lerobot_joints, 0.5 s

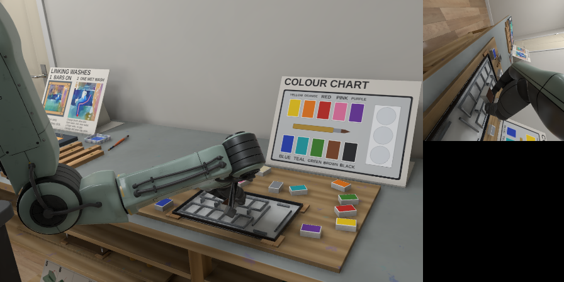R joints 64 3 98 54 -96 -136, 430 -297 886, 61 -25 -75, 40 92 1, 13, tips 20 33 148, 20 77 150, 8 54 76, -13 52 67. Torso joints 738. Camera -428 -471 1348, 91 23 -33, 21 -97 -8
{"j1.pos": 63.9, "j2.pos": 2.6, "j3.pos": 97.6, "j4.pos": 53.9, "j5.pos": -95.9, "j6.pos": -136.5, "grip.pos": 12, "thumb_x.pos": 19.9, "thumb_y.pos": 32.8, "thumb_z.pos": 148.3, "index_x.pos": 20.5, "index_y.pos": 77.1, "index_z.pos": 150.3, "middle_x.pos": 8.1, "middle_y.pos": 53.6, "middle_z.pos": 75.9, "ring_x.pos": -13.4, "ring_y.pos": 52.2, "ring_z.pos": 67.1, "t1.pos": 737.8}

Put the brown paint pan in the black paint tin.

{"j1.pos": 64.5, "j2.pos": 3.4, "j3.pos": 95.0, "j4.pos": 53.7, "j5.pos": -98.6, "j6.pos": -139.6, "grip.pos": 0, "thumb_x.pos": 20.6, "thumb_y.pos": 42.0, "thumb_z.pos": 146.4, "index_x.pos": 21.9, "index_y.pos": 67.6, "index_z.pos": 147.5, "middle_x.pos": 8.1, "middle_y.pos": 53.6, "middle_z.pos": 75.9, "ring_x.pos": -13.4, "ring_y.pos": 52.3, "ring_z.pos": 67.2, "t1.pos": 737.8}
